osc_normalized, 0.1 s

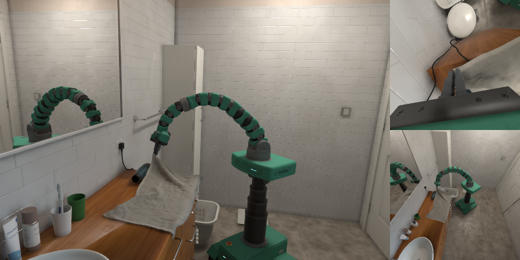R 647 -344 302, 23 -12 -97, -57 79 -24, 4. Camera 1345 1153 799, -55 -81 -20, -83 55 3

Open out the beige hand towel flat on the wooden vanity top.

[0.029, -0.074, 0.010, -0.015, -0.041, -0.048, 1.00]
